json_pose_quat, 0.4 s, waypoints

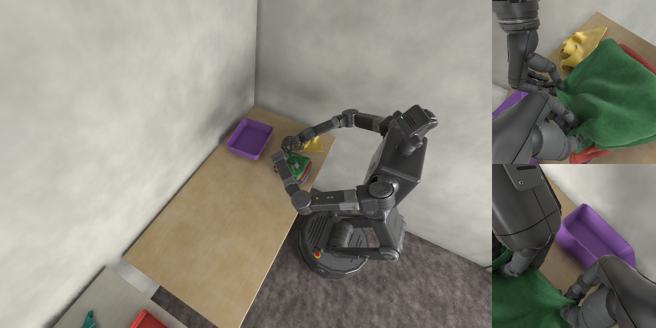R 543 -93 94, 3 0 -100, 99 17 3, 3, tips 17 31 124, 21 49 125, 7 50 126, -13 50 122, -29 52 110. L 518 24 91, 6 0 -100, -8 100 0, 2, tips 16 -42 124, 21 -59 126, 4 -58 126, -13 -55 122, -28 -56 110. Base. Camera 244 969 1383, 30 -52 -80, -87 -49 0
{"right": {"position": [0.543, -0.093, 0.094], "rotation": [0.012, 0.645, 0.764, 0.009], "gripper": 0.003, "thumb": [0.017, 0.031, 0.124], "index": [0.021, 0.049, 0.125], "middle": [0.007, 0.050, 0.126], "ring": [-0.013, 0.050, 0.122], "little": [-0.029, 0.052, 0.110]}, "left": {"position": [0.518, 0.024, 0.091], "rotation": [0.028, -0.040, 0.999, 0.001], "gripper": 0.002, "thumb": [0.016, -0.042, 0.124], "index": [0.021, -0.059, 0.126], "middle": [0.004, -0.058, 0.126], "ring": [-0.013, -0.055, 0.122], "little": [-0.028, -0.056, 0.110]}, "base": [0.000, 0.000, 0.000]}

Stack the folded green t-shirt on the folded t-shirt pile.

{"right": {"position": [0.548, -0.092, 0.096], "gripper": 0.044, "thumb": [0.015, 0.017, 0.124], "index": [0.021, 0.075, 0.125], "middle": [0.004, 0.074, 0.124], "ring": [-0.012, 0.073, 0.121], "little": [-0.028, 0.075, 0.109]}, "left": {"position": [0.519, 0.030, 0.093], "gripper": 0.045, "thumb": [0.015, -0.017, 0.124], "index": [0.021, -0.077, 0.125], "middle": [0.004, -0.076, 0.125], "ring": [-0.013, -0.074, 0.122], "little": [-0.027, -0.076, 0.110]}}
